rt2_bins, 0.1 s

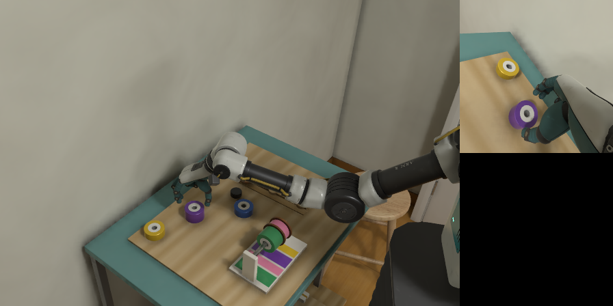R 660 -267 76, 0 0 -100, 100 -3 0, 66, tips 15 7 124, 24 87 126, 7 88 125, -10 40 66, -21 39 60. Base. Camera 367 663 1021, 16 -77 -62, -98 -21 2

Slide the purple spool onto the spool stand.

0 128 128 128 128 128 128 81 128 128 128 128 128 128 128 128 128 128 128 128 128 128 128 128 128 128
